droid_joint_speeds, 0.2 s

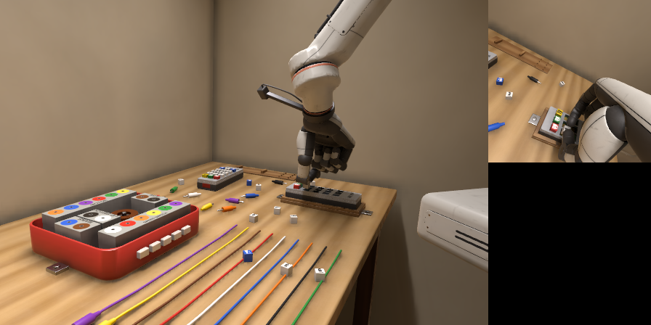R joints -43 19 126 -70 56 127, 488 212 52, 10 8 -99, 59 -81 -1, 0, tips 24 50 155, 26 79 157, 9 64 90, -14 61 80, -31 60 72. Torso joints 493. Base. Camera -249 635 281, 92 -32 -21, -32 -95 3

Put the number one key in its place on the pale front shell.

[0.00, 0.03, 0.03, -0.06, -0.08, 0.18, 1.00, 0.000, 0.000, 0.000, 0.000, 0.000, 0.000, 0.000, 0.000, 0.000, 0.000, 0.000, 0.000, 0.000, 0.000, 0.000, 0.000, 0.000, 0.000, 0.00]
